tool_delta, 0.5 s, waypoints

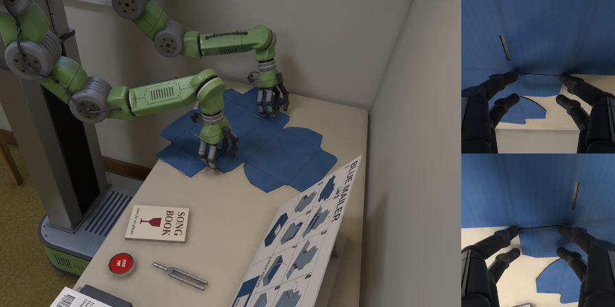R 18 782 845, 18 98 -2, 62 -10 78, 53, tips 19 -33 146, 18 36 147, -18 36 147, -18 -36 147. L 208 777 1104, 27 90 -33, 64 9 77, 57, tips 18 37 147, 18 -36 147, -18 -36 147, -18 36 147. Base. Camera 802, 4 67 74, 100 -6 0

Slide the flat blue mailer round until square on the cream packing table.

R516472499497510480509t500491501i500500500m500500500r500500500 L567467480496525478499t500499499i500500500m500500500r500501500 B500499500
